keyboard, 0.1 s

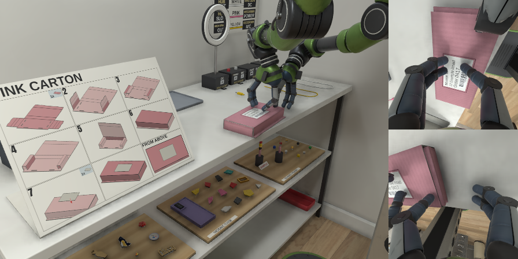R 331 393 1135, -20 96 -21, 66 29 70, 72, tips 0 -45 145, 12 44 147, -12 44 147. L 232 371 1065, -19 97 15, 76 24 -60, 23, tips 0 22 146, 12 -18 146, -12 -18 146. Base. Camera 429, 0 40 92, 100 0 0

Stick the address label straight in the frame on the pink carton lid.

R> x15 L> a3 f3 z3
